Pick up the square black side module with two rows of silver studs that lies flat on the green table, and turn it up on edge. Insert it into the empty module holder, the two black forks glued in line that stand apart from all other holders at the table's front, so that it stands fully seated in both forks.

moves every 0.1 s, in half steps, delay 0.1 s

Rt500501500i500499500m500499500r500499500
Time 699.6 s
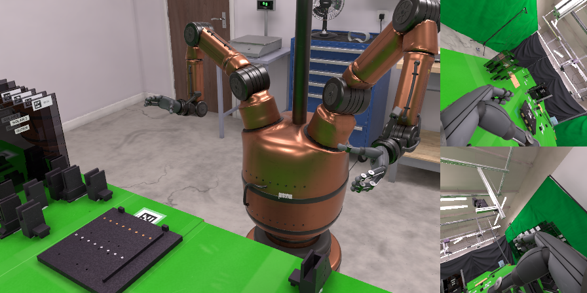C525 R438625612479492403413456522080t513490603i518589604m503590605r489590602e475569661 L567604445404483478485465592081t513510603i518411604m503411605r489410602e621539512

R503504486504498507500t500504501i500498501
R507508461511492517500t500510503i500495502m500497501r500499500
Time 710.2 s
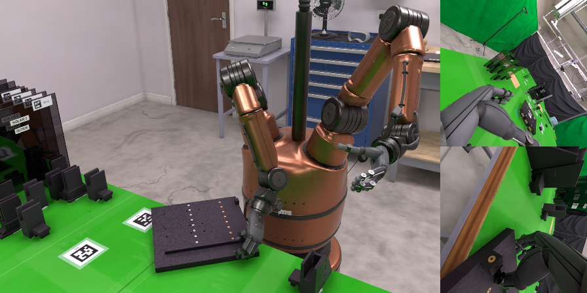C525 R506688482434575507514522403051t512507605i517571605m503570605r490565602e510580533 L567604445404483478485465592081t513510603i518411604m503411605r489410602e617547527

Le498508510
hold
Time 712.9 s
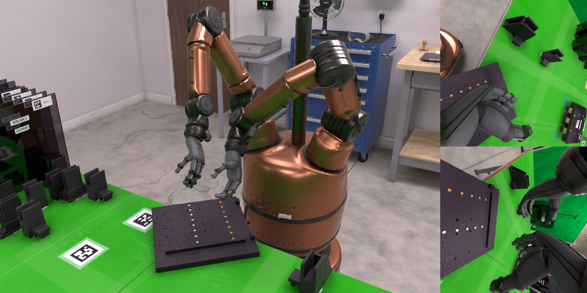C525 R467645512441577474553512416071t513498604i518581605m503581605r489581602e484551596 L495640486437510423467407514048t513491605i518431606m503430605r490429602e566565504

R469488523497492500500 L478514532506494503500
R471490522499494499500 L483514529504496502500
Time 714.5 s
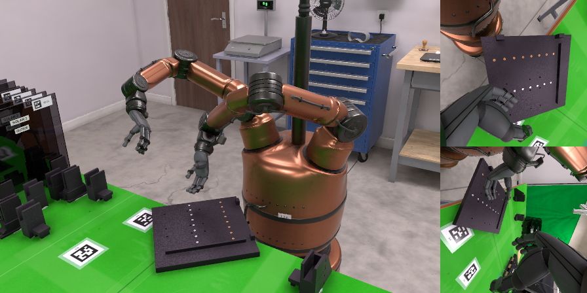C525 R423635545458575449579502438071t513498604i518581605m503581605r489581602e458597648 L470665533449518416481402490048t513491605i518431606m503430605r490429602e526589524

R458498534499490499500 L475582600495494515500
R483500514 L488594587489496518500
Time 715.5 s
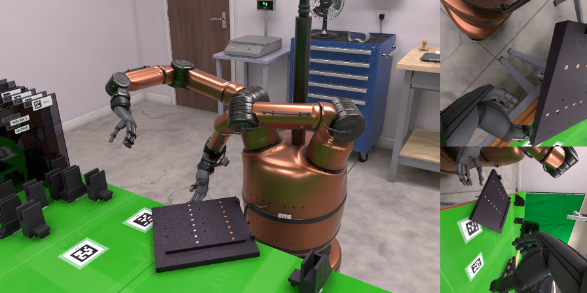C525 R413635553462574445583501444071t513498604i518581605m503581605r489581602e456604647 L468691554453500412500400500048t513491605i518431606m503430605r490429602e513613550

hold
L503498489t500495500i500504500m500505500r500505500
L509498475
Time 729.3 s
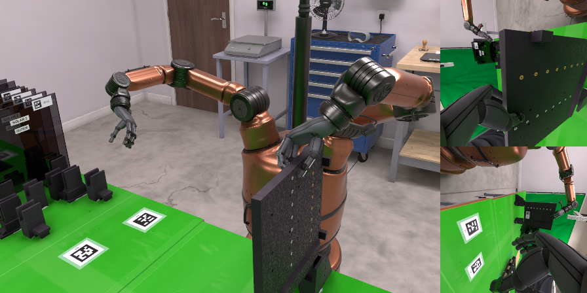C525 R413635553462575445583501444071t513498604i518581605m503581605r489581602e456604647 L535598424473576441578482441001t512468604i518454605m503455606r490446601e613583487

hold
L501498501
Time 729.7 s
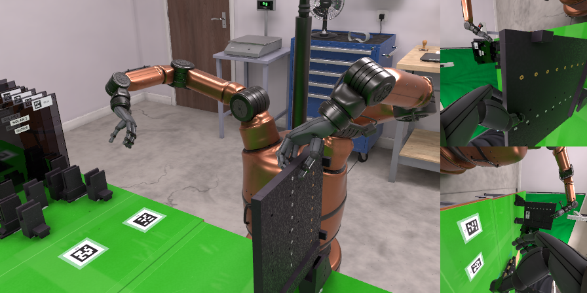C525 R413635553462575445583501444071t513498604i518581605m503581605r489581602e456604647 L535599424473576441578482441001t512468604i518454605m503455606r490446601e613583487

hold
L503498503
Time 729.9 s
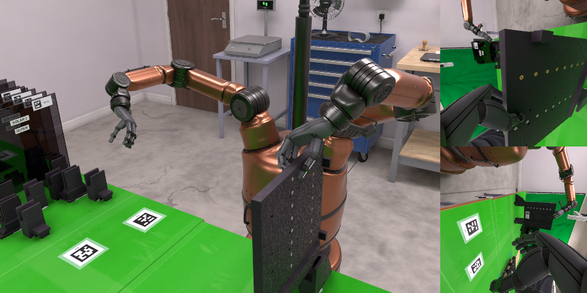C525 R413635553462575445583501444071t513498604i518581605m503581605r489581602e456604647 L535599424473576441578482441001t512468604i518454605m503455606r490446601e613583487

L503500503
L501504501
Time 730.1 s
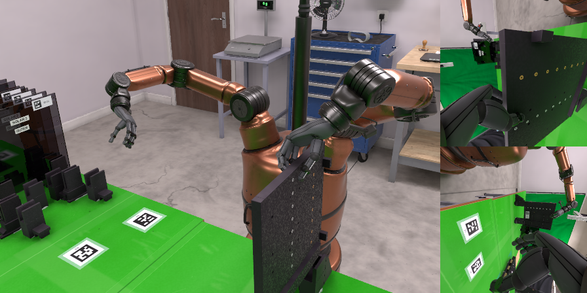C525 R413635553462575445583501444071t513498604i518581605m503581605r489581602e456604647 L536599424473576441578482441001t512468604i518454605m503455606r490446601e614583487

L501506501
L501508501
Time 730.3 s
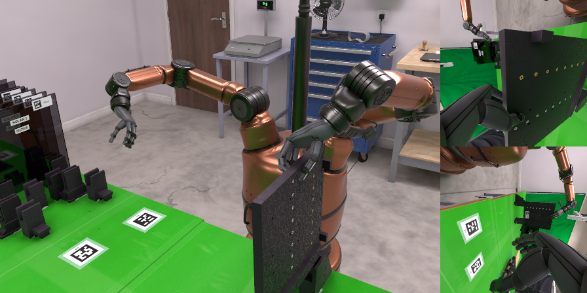C525 R413635553462575445583501444071t513498604i518581605m503581605r489581602e456604647 L536601424473576441578482441001t512468604i518454605m503455606r490446601e614583487

L500506503
L500506503
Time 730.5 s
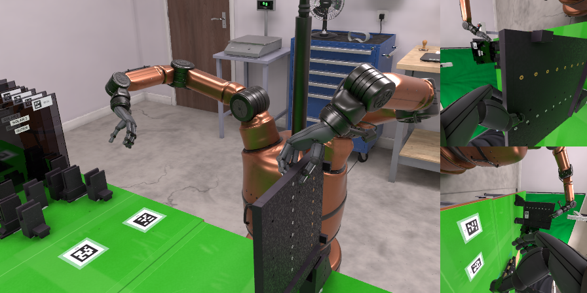C525 R413635553462575445583501444071t513498604i518581605m503581605r489581602e456604647 L536602424473576441578482441001t512468604i518454605m503455606r490446601e615584487

L503508503
L506508500
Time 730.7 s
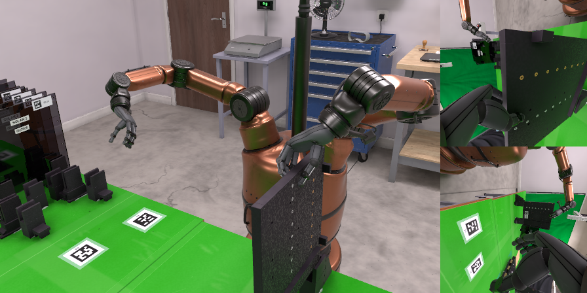C525 R413635553462575445583501444071t513498604i518581605m503581605r489581602e456604647 L535603424473576441578482441001t512468604i518454605m503455606r490446601e615584487

L507506502501500501500
L506504503
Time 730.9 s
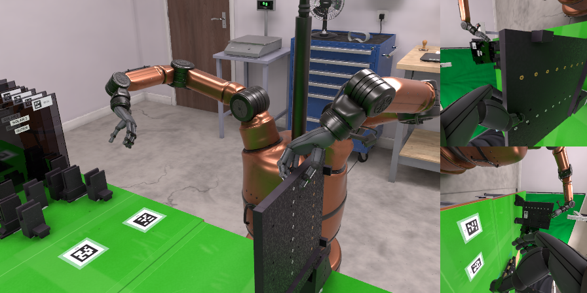C525 R413635553462575445583501444071t513498604i518581605m503581605r489581602e456604647 L536604424473576441578482441001t512468604i518454605m503455606r490446601e616585487

L504504502501502501500
L506506500
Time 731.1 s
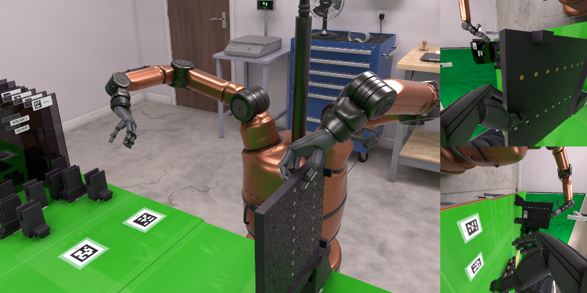C525 R413635553462575445583501444071t513498604i518581605m503581605r489581602e456604647 L537605424472576441578483440001t512468604i518454605m503455606r490446601e617585487

L507506502
L507506502
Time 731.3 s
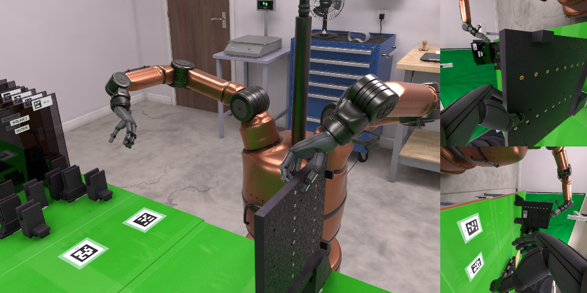C525 R413635553462575445583501444071t513498604i518581605m503581605r489581602e456604647 L537607424471576442578483440001t512468604i518454605m503455606r490446601e617586486

L506506503501500501500
L504506502
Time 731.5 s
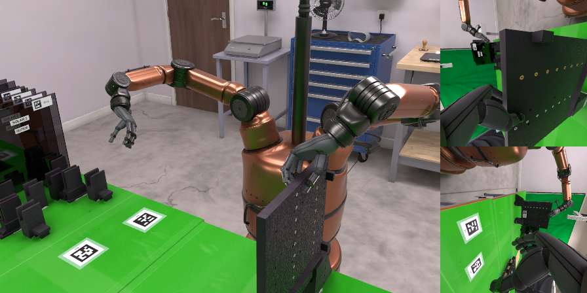C525 R413635553462575445583501444071t513498604i518581605m503581605r489581602e456604647 L538608424471576442578483440001t512468604i518454605m503455606r490446601e618586486

L506506500
L504508502
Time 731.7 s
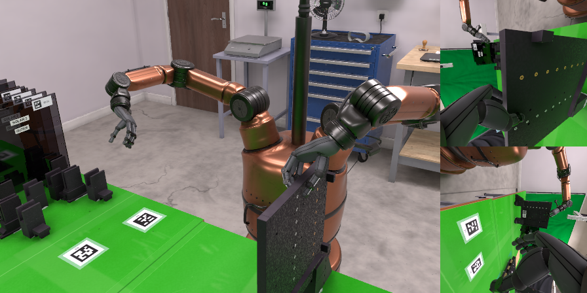C525 R413635553462575445583501444071t513498604i518581605m503581605r489581602e456604647 L538609424471576442578484440001t512468604i518454605m503455606r490446601e619587486

L503508503
L500506503
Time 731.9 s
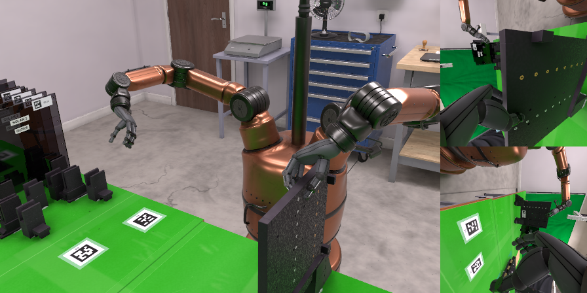C525 R413635553462575445583501444071t513498604i518581605m503581605r489581602e456604647 L538610424471576442578484440001t512468604i518454605m503455606r490446601e619588486

L500506503
L501508501
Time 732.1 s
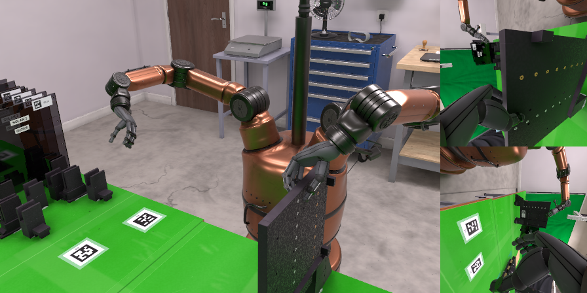C525 R413635553462575445583501444071t513498604i518581605m503581605r489581602e456604647 L538611424471576442578484440001t512468604i518454605m503455606r490446601e620588486

L501508501
L503510503
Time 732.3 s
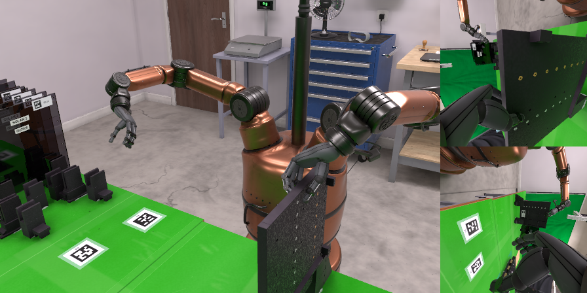C525 R413635553462575445583501444071t513498604i518581605m503581605r489581602e456604647 L538612424471576442578484440001t512468604i517454605m503455606r490446601e620588486

L503512500t499469483
L503510500
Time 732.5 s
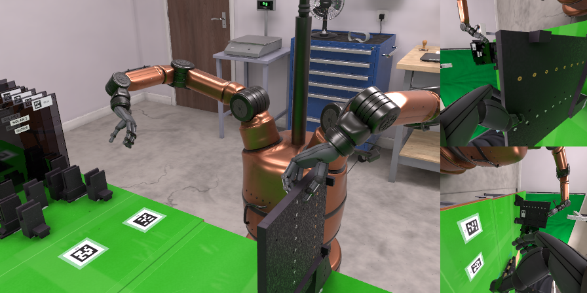C525 R413635553462574445583501444071t513498604i518581605m503581605r489581602e456604647 L538612424470576442578484440001t511468604i517454605m503455606r490446601e620589486

L500496500500500500500
L503496500
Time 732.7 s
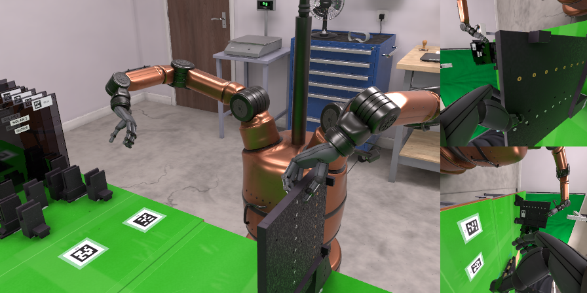C525 R413635553462574445583501444071t513498604i518581605m503581605r489581602e456604647 L538612424470576442578484440001t511468604i517454605m503455606r490446601e620589486

hold
L501498501
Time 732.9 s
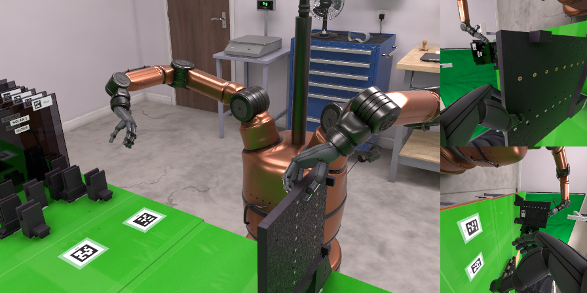C525 R413635553462575445583501444071t513498604i518581605m503581605r489581602e456604647 L538612424470576442578485440001t511468604i517454605m503455606r490446601e620589486

hold
hold
L501498501501502499500t500472486i499516492m500505498r500506498
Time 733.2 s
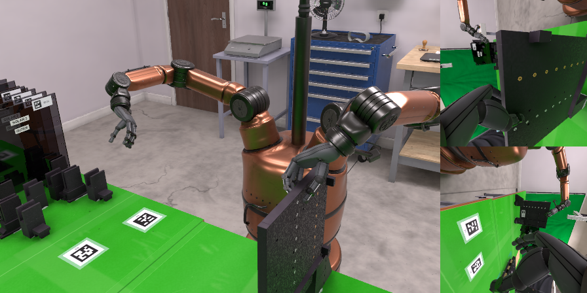C525 R413635553462575445583501444071t513498604i518581605m503581605r489581602e456604647 L538612424470576442578485440001t511468604i517454605m503455606r490446601e620589486

L499502501t499487495i500508497m500502499r500503499
L497502503500500500500t500501500i500499500m500499500r500499500
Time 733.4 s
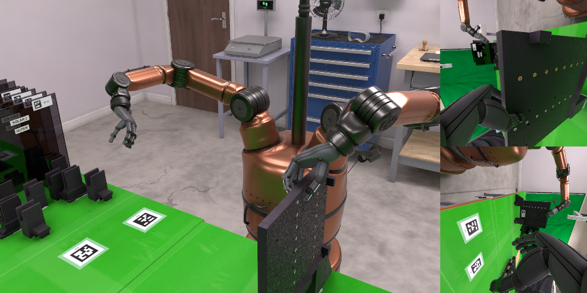C525 R413635553462575445583501444071t513498604i518581605m503581605r489581602e456604647 L538612424470577443578485439001t511468604i517454605m503455606r490446601e620589486

Lt500502500i500497500m500497500r500497500
L499502501t500504500i500495500m500495500r500495500
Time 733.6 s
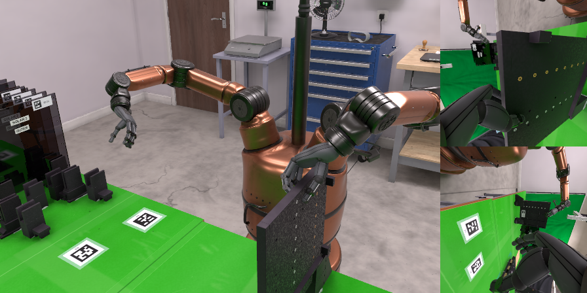C525 R413635553462574445583501444071t513498604i518581605m503581605r489581602e456604647 L538612424470576443578485439004t511471605i518453605m503454606r490445601e620589486

Lt500511500i500487500m500487500r500488501
L497500503t501524499i500477500m500479500r500481502
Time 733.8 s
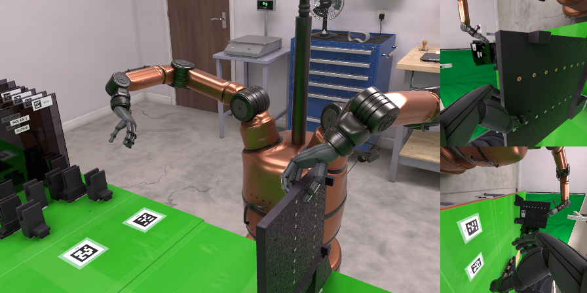C525 R413635553462574445583501444071t513498604i518581605m503581605r489581602e456604647 L538612424470576443578485439009t511472605i518450605m503451606r490442601e620589486

Lt501521500i500480500r500481501
L497500503t501513499m501486499r499489500
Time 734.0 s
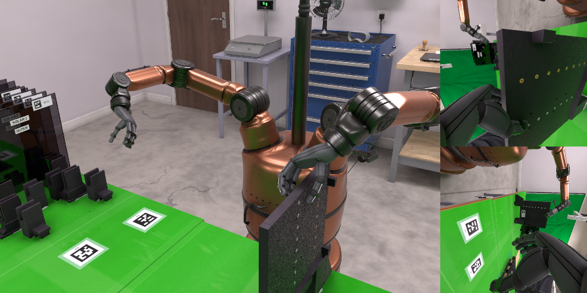C525 R413635553462574445583501444071t513498604i518581605m503581605r489581602e456604647 L537612424470576443578485439036t512486605i518436606m503438606r490430603e620589486

L497498503t501504500r499499499
L498496504r500504500
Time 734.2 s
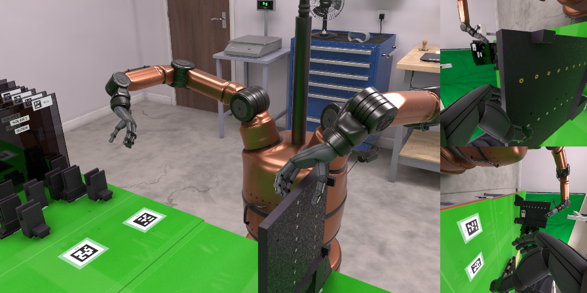C525 R413635553462574445583501444071t513498604i518581605m503581605r489581602e456604647 L537612425470576443578485439051t512493604i518429605m503430605r490423602e620589486

L501492507r500504500
L505480512
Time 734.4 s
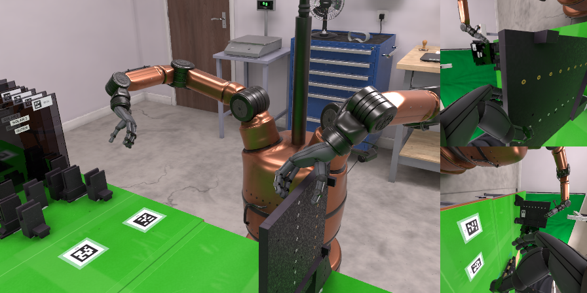C525 R413635553462575445583501444071t513498604i518581605m503581605r489581602e456604647 L537612425470576443578485439053t513494604i518428605m504428605r490426602e620588486

L509466519
L516444529
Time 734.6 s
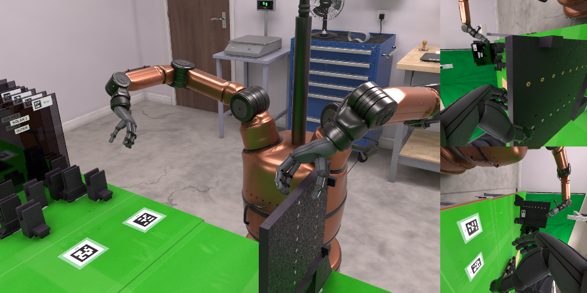C525 R413635553462575445583501444071t513498604i518581605m503581605r489581602e456604647 L538609426470576443578485439053t513494605i518428605m504428605r490427602e620587487

L521426540
L525416550
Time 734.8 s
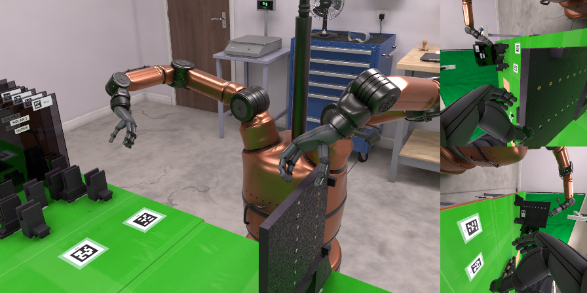C525 R413635553462575445583501444071t513498604i518581605m503581605r489581602e456604647 L539602430470576443578485439053t513494605i518428605m504428605r490427602e622584489

L526412552
L524426543e512478522
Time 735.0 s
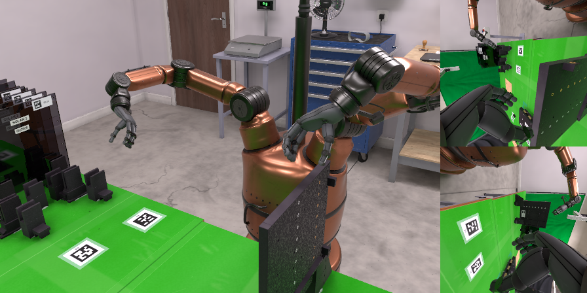C525 R413635553462574445583501444071t513498604i518581605m503581605r489581602e456604647 L542593436471576442578484439053t513494605i518428605m504428605r490427602e624579493

L517448530e508494509
L508474514
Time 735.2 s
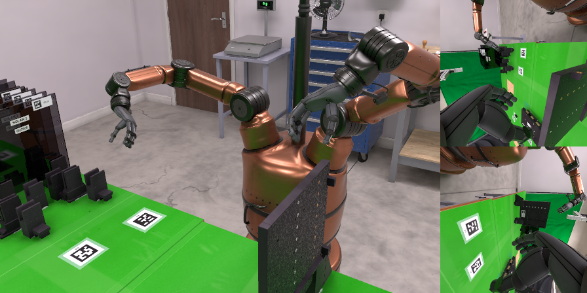C525 R413635553462574445583501444071t513498604i518581605m503581605r489581602e456604647 L544586440471576442578484440053t513494605i518428605m504428605r490427602e625576496

L503490506
hold
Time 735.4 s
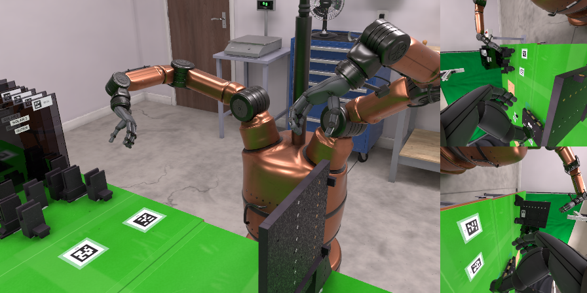C525 R413635553462574445583501444071t513498604i518581605m503581605r489581602e456604647 L545584441471576442578485440053t513494605i518428605m504428605r490427602e626576497

hold
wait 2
L500500497
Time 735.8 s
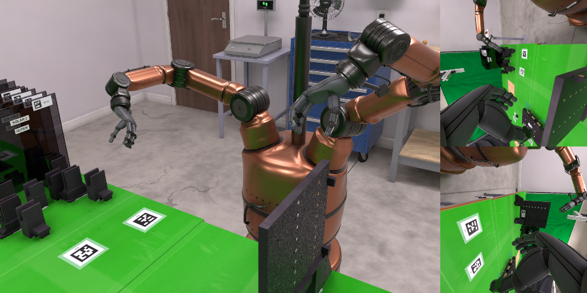C525 R413635553462574445583501444071t513498604i518581605m503581605r489581602e456604647 L545583441471576443578485440053t513494605i518428605m504428605r490427602e626575497

L500502497
hold
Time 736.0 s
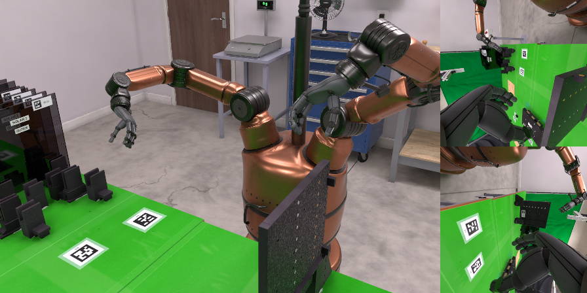C525 R413635553462574445583501444071t513498604i518581605m503581605r489581602e456604647 L545584441471576443578485440053t513494605i518428605m504428605r490427602e625576497

hold
hold
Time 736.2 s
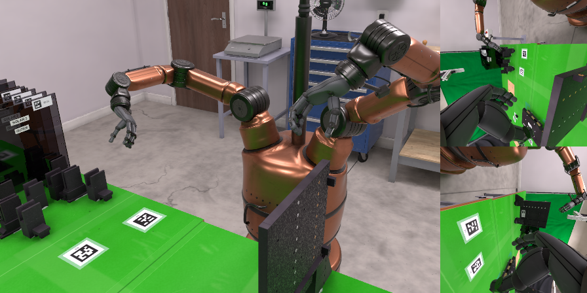C525 R413635553462574445583501444071t513498604i518581605m503581605r489581602e456604647 L545584441471576443578485440053t513494605i518428605m504428605r490427602e625576497

hold
hold
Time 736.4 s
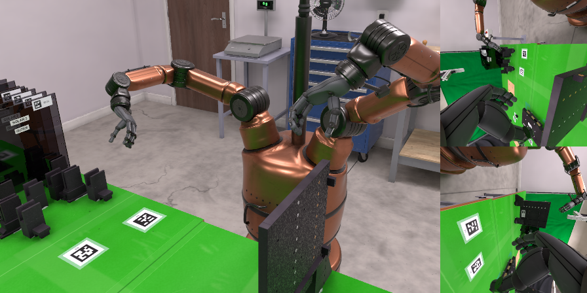C525 R413635553462574445583501444071t513498604i518581605m503581605r489581602e456604647 L545584441471576443578485440053t513494605i518428605m504428605r490427602e625576497

hold
hold
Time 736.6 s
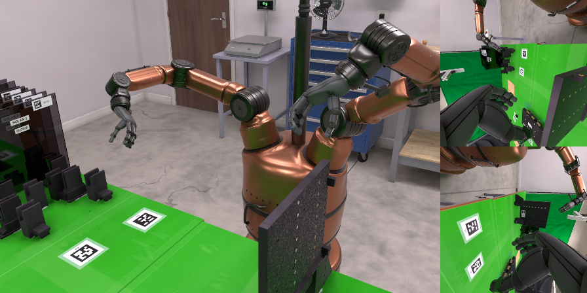C525 R413635553462574445583501444071t513498604i518581605m503581605r489581602e456604647 L545584441471576443578485440053t513494605i518428605m504428605r490427602e625576497

hold
hold
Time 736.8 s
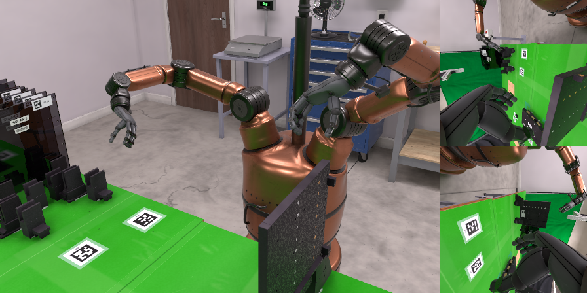C525 R413635553462574445583501444071t513498604i518581605m503581605r489581602e456604647 L545584441471576443578485440053t513494605i518428605m504428605r490427602e625576497

done
